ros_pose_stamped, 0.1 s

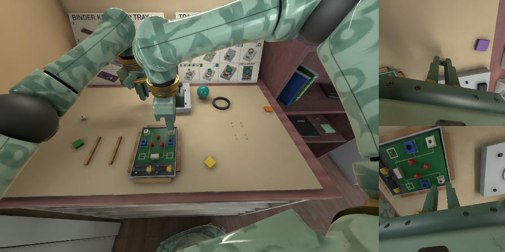R 467 -34 65, 0 0 -100, 97 -24 0, 18. L 646 39 52, 0 0 -100, 77 -64 0, 13. Base. Head -16 51. Camera 210 -21 363, 60 -17 -78, -27 -96 0
right_pose: {position: {x: 0.4669, y: -0.0344, z: 0.0648}, orientation: {x: -0.788, y: -0.615, z: 0.001, w: 0.000}}
right_gripper: {position: 0.0184}
left_pose: {position: {x: 0.6462, y: 0.0392, z: 0.0524}, orientation: {x: 0.906, y: 0.423, z: 0.001, w: 0.001}}
left_gripper: {position: 0.0128}
base: {forward: 0.0000, left: 0.0000, turn_left: 0.000}
head: {pan: -0.277, tilt: 0.893}

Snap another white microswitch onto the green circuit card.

right_pose: {position: {x: 0.4639, y: -0.0582, z: 0.0902}, orientation: {x: -0.788, y: -0.615, z: 0.003, w: 0.001}}
left_pose: {position: {x: 0.6087, y: 0.0438, z: 0.0697}, orientation: {x: 0.891, y: 0.454, z: 0.001, w: 0.001}}
left_gripper: {position: 0.0004}
